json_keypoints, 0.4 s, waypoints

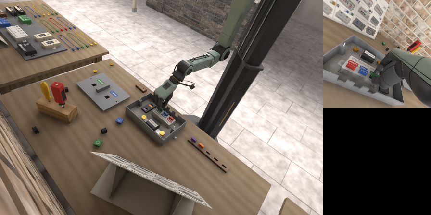R 436 323 66, 6 5 -100, 79 61 7, 1, tips 20 41 149, 23 69 150, 8 54 76, -13 52 67. Base. Camera 581 1076 835, -14 -69 -71, -99 2 17
{"arm": {"points": [429.0, 316.8, 185.8, 427.6, 316.4, 65.4, 443.8, 328.9, 66.9], "thumb": [19.9, 41.3, 148.6], "index": [22.6, 68.6, 150.1], "middle": [8.2, 53.5, 75.7], "ring": [-13.5, 52.2, 67.2]}, "base": [0.0, 0.0, 0.000]}

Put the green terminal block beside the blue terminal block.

{"arm": {"points": [428.3, 315.9, 183.9, 426.8, 315.3, 63.5, 442.6, 327.5, 64.9], "thumb": [23.9, 56.3, 143.6], "index": [24.4, 54.8, 145.2], "middle": [8.2, 53.0, 76.5], "ring": [-13.5, 52.3, 67.2]}, "base": [-0.2, 0.0, 0.000]}
